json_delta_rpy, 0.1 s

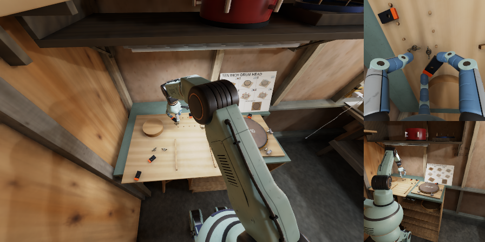R 605 193 92, 12 -10 -99, -68 71 -16, 51, tips 0 -32 147, 29 18 147, -29 17 148. Base. Head -5 50. Camera 49 203 708, 64 -6 -77, -9 -100 0

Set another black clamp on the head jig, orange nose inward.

{"arm": {"position": {"x": -15.9, "y": -22.7, "z": 1.0}, "rotation": {"roll": 0.2, "pitch": 0.5, "yaw": -4.4}, "grip": 0.25, "index": {"index_x": -0.5, "index_y": -1.0, "index_z": -1.0}, "middle": {"middle_x": 1.2, "middle_y": -0.8, "middle_z": -1.1}}}
